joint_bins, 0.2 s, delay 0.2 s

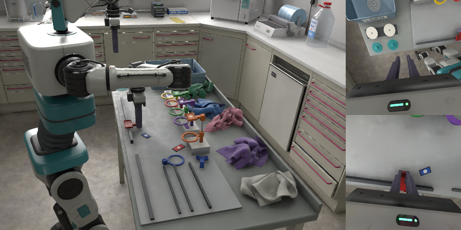R joints 90 24 -106 118 -98 77 114, 334 -58 27, 1 -1 -100, -30 -95 0, 15. L joints 124 66 -103 109 -71 102 25, 400 329 255, 0 0 -100, -31 -95 0, 24. Torso joints 402. Base. Camera -183 -1126 738, 48 73 -49, 85 -53 3

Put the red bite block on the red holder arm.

135 128 128 130 134 127 128 0 128 128 128 128 128 128 128 48 127 128 128 128
